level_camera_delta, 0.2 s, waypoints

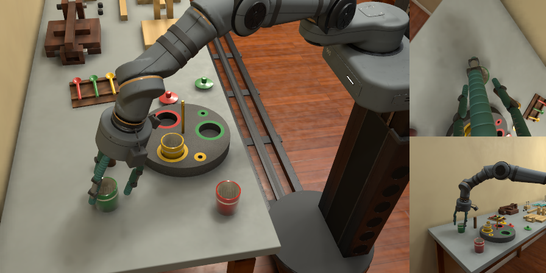R -195 706 593, -32 95 -1, -94 -32 -6, 80. Base. Camera 1647, 2 68 73, 100 -3 0

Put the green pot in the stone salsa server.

R500500500500500500460
